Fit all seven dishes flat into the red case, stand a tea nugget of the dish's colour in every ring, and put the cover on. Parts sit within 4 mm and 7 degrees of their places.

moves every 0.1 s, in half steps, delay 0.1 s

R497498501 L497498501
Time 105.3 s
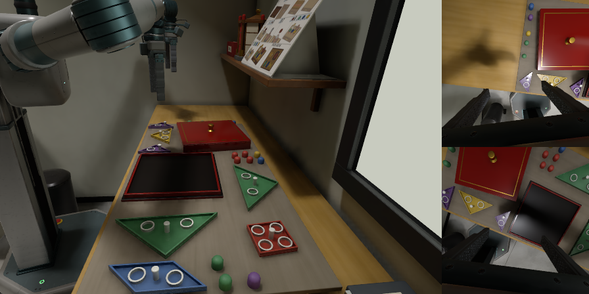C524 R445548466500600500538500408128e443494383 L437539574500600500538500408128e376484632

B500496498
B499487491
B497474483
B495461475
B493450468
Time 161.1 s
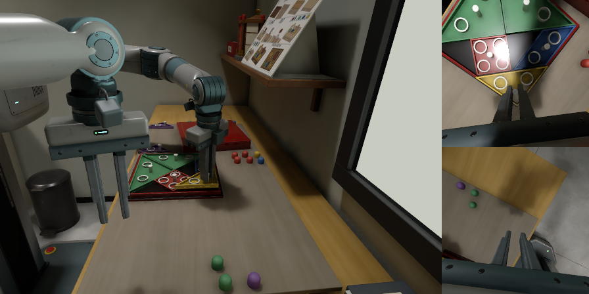C524 R455571336500600500410500457022e395507276 L491598414499600509561494579013e442521478

L497506501
L497510501
L497512501
L497512501
L497512501
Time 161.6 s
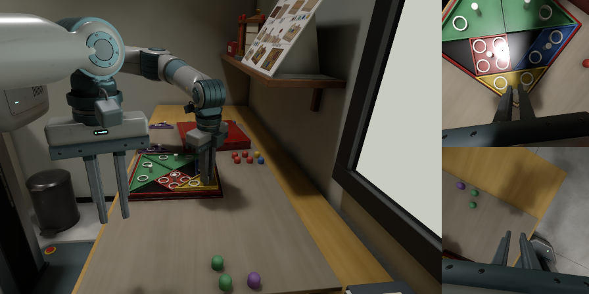C524 R455571336500600500410500457022e395507276 L491600414499600509561493579013e442522477

L497512501
hold
hold
hold
hold
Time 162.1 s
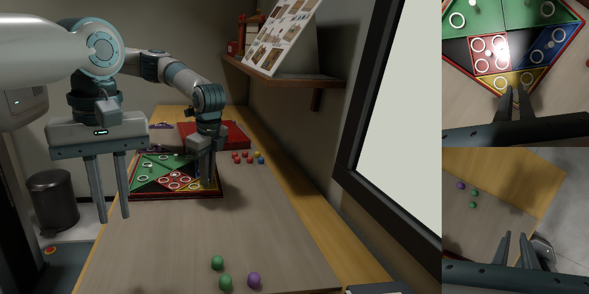C524 R455571336500600500410500457022e395507276 L491602414499600509561493579013e442524477

L497498501500500500510
L497498501500500500509
hold
hold
L496492505
L496478507
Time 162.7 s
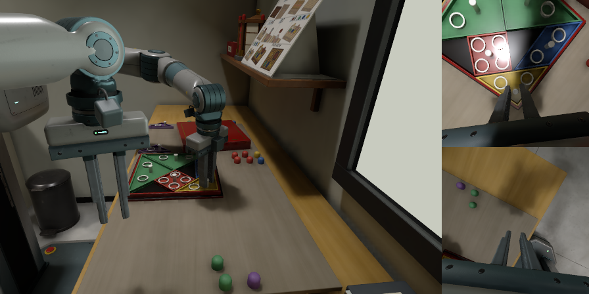C524 R455571336500600500410500457022e395507276 L491602414499600509561493579022e442524476

L492458518500500500506
L481436538
L469424568
L457424602498498499500
L446438629
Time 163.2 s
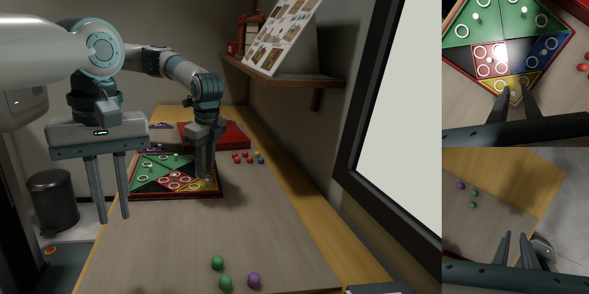C524 R455571336500600500410500457022e395507276 L489594419499600510561493579028e443519484

L438460646496498501500
L433480655497498501500
L430490656497496501500
L430496656497496501500
L430498656
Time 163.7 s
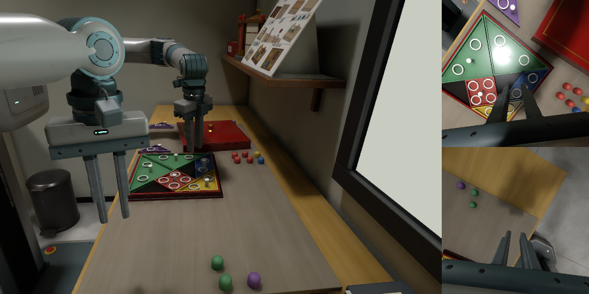C524 R455571336500600500410500457022e395508276 L477587446500600507560494580028e441514517

L430498658497498501500
L430500658497498501500
L432500658
L432500658497498503500
L432500657
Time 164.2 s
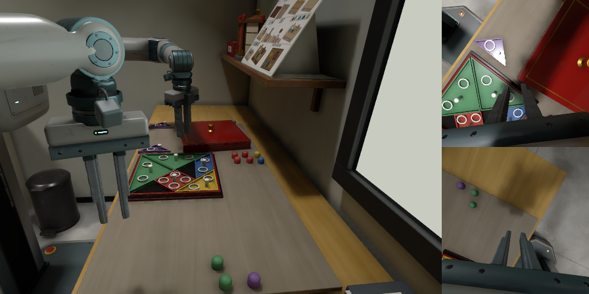C524 R455571336500600500410500457022e394508276 L464586476500600505559495581028e427514549

L432500657497496501500
L432500657e381496622
L432498657497496501500
L430498656
L431498654497498501500
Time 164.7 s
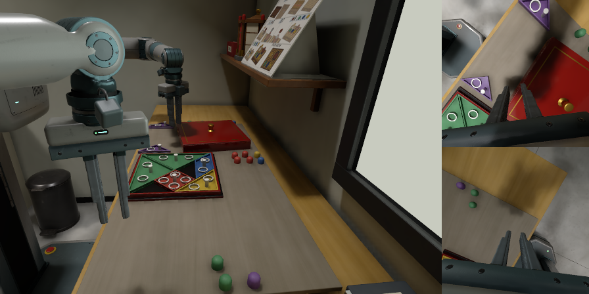C524 R455571336500600500410500457022e394508276 L451586507500600504557497582028e404514575

L433500655497498501500
L433500655
L434508651498498499500e354500563
L438522640498498499500e368502548
L447536619e389502536
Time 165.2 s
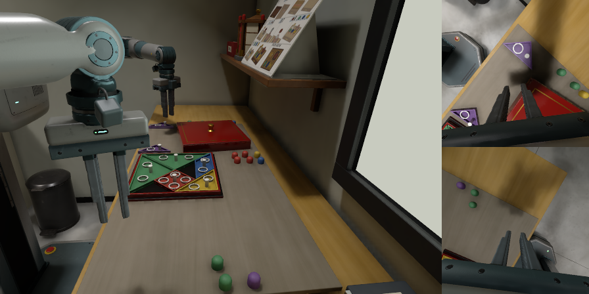C524 R455571336500600500410500457022e394508276 L438587537500600501556499583028e375515593

L459540590500498500500
L474532559500498500500
L485520531
hold
L496502505
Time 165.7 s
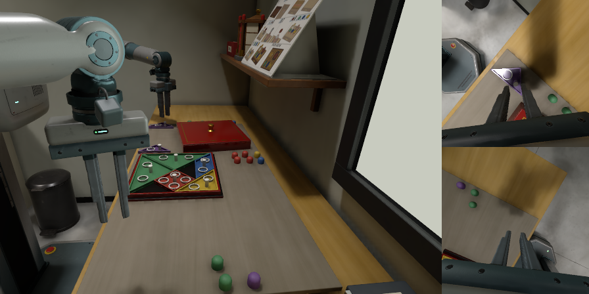C524 R455571336500600500410500457022e395508276 L431593555500600500555500583028e358516598

hold
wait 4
L499498497
L499500496
hold
hold
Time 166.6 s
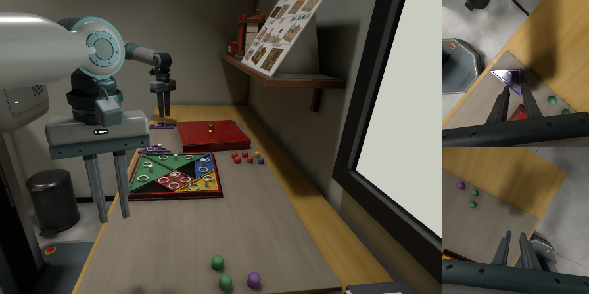C524 R455571336500600500410500457022e395508276 L430594555500600501555500583028e358516598

hold
L498510499
L498522499
L498536499
L496544499499498502500
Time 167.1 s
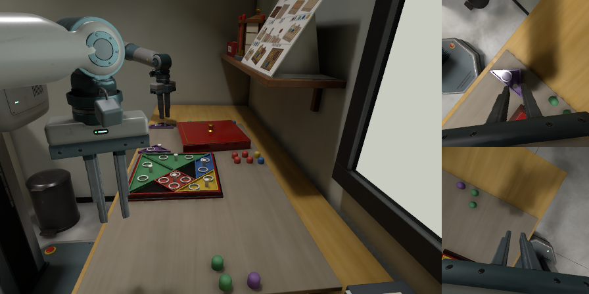C524 R455571336500600500410500457022e395508276 L431596555500600501555500583028e358516598

L496544501
L498536499
L497524501
L498514499
hold
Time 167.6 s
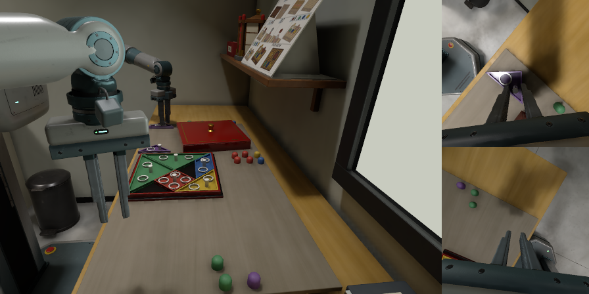C524 R455571336500600500410500457022e395508276 L430603555499600500555500584028e359519597

hold
hold
L498498499501500498481
hold
hold
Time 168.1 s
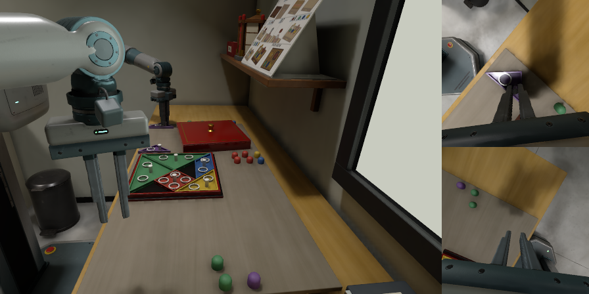C524 R455571336500600500410500457022e395508276 L430604555499600500555500584013e359519597

hold
L497498501500500500495
L497498501500500500504
hold
L500498500
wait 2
L498498499
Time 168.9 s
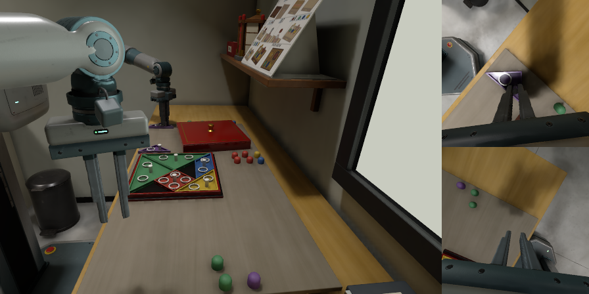C524 R455571336500600500410500457022e395508276 L430604555500600501555500584013e359519597

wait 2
L498484499
L498466499
L501442492500498500500
L505424480500494500500
L515420456500482500500
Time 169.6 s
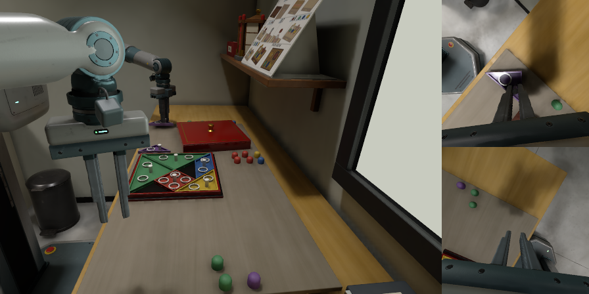C524 R455571336500600500410500457022e395508276 L430599554500600501554500584013e359518598

L527428427500470500500
L538452393499458502500e601484471
L550472365499448502500
L556488348500440500500
L558494340500436500500
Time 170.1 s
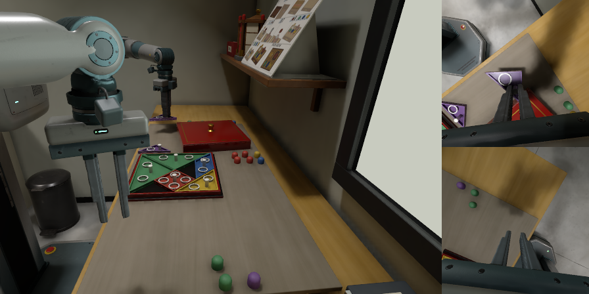C524 R455571336500600500410500457022e395507276 L438588537499600500532500595013e372515594

L558498336500434500500
L558498336500434500500e648502406
L558498336500434500500
L559498336501434498500
L559498336501434498500
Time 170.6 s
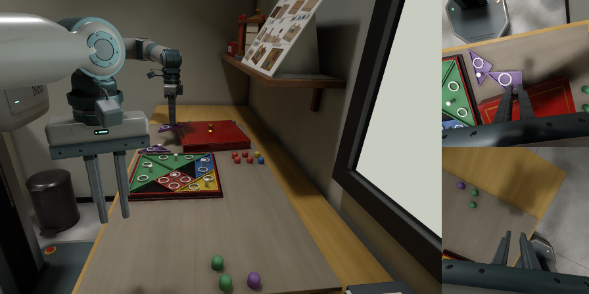C524 R455571336500600500410500457022e395507276 L450588505498600500488499599013e402515578

L558498336501434498500
L557498338499434497500
L557498338499434497500e600502354
L559500336499434497500
L559506338499434497500
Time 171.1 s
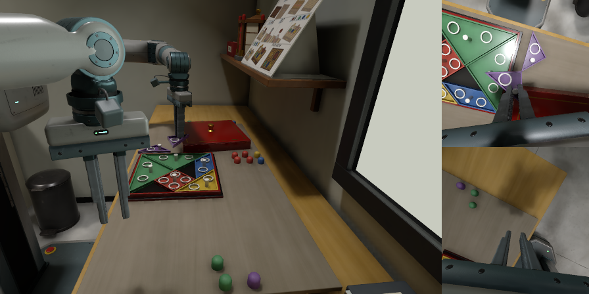C524 R455571336500600500410500457022e394508276 L462588472498600500446499584013e425517552

L553526349498438499500
L547544368498446499500
L536550398501458498500
L526544431501470498500
L513528462
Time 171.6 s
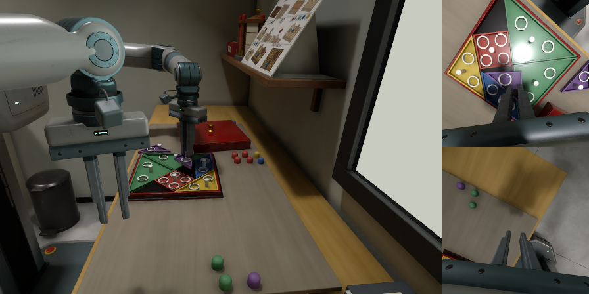C524 R455571336500600500410500457022e395508276 L473595445498600500419498558013e438521524

hold
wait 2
L499498502
hold
hold
L497500501499498497500
